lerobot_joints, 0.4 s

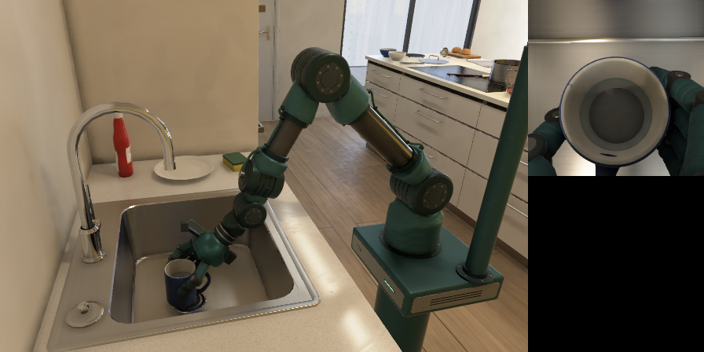R joints -2 40 119 1 -25 91, 684 21 811, 71 2 -71, 2 -100 -1, 70, tips 0 -46 147, 35 34 148, 12 42 148, -12 43 148, -35 37 148. Camera 693 867 1484, -23 -88 -42, -97 25 1
{"j1.pos": -2.1, "j2.pos": 40.4, "j3.pos": 119.0, "j4.pos": 0.6, "j5.pos": -24.5, "j6.pos": 91.4, "grip.pos": 56, "thumb_x.pos": 0.0, "thumb_y.pos": -45.6, "thumb_z.pos": 147.2, "index_x.pos": 34.5, "index_y.pos": 33.8, "index_z.pos": 147.9, "middle_x.pos": 11.5, "middle_y.pos": 42.1, "middle_z.pos": 148.1, "ring_x.pos": -11.5, "ring_y.pos": 43.2, "ring_z.pos": 148.1, "little_x.pos": -34.5, "little_y.pos": 37.3, "little_z.pos": 147.8}

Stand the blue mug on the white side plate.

{"j1.pos": -1.4, "j2.pos": 33.2, "j3.pos": 118.7, "j4.pos": 0.7, "j5.pos": -17.4, "j6.pos": 91.3, "grip.pos": 44, "thumb_x.pos": 0.0, "thumb_y.pos": -19.3, "thumb_z.pos": 144.7, "index_x.pos": 34.5, "index_y.pos": 21.3, "index_z.pos": 145.7, "middle_x.pos": 11.5, "middle_y.pos": 28.8, "middle_z.pos": 146.8, "ring_x.pos": -11.5, "ring_y.pos": 29.7, "ring_z.pos": 146.9, "little_x.pos": -34.5, "little_y.pos": 24.4, "little_z.pos": 145.9}
